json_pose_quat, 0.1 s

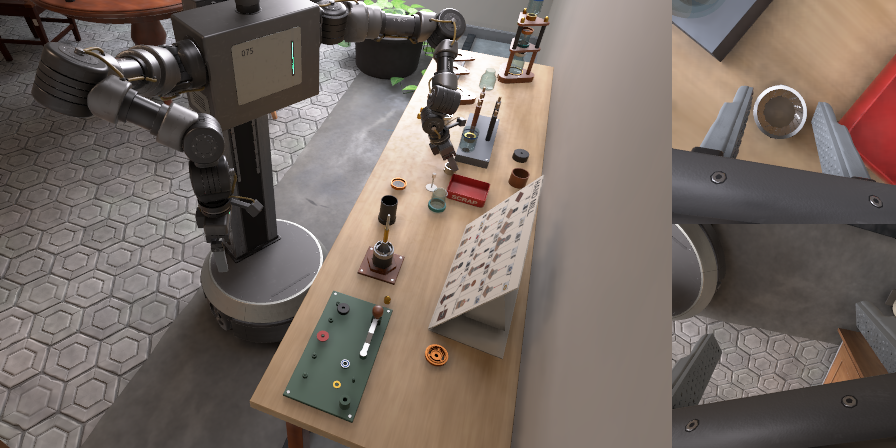R 458 -357 961, 0 0 -100, 83 -56 0, 110. L 423 544 761, 28 42 -86, 84 -55 0, 49. Base. Camera 1163 -644 1764, -53 47 -70, 64 77 3
{"right": {"position": [0.458, -0.357, 0.961], "rotation": [0.001, 0.883, 0.469, 0.001], "gripper": 0.110}, "left": {"position": [0.423, 0.544, 0.761], "rotation": [0.124, -0.849, -0.460, -0.229], "gripper": 0.049}, "base": [0.000, 0.000, 0.000]}

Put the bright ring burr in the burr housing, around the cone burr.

{"right": {"position": [0.458, -0.358, 0.961]}, "left": {"position": [0.422, 0.544, 0.749], "rotation": [0.123, -0.848, -0.460, -0.230]}}
